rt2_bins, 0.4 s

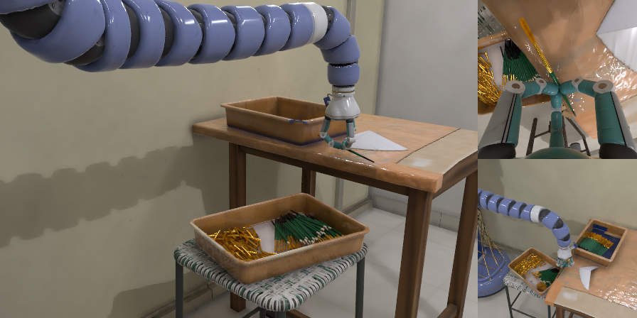R 965 -160 774, 7 0 -100, 50 -86 4, 4, tips 0 -8 132, 10 7 132, -9 3 131. Camera -121 -813 1124, 69 66 -29, 69 -72 0

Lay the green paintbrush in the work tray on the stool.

0 119 128 131 130 115 126 255 128 128 128 128 128 128 128 128 128
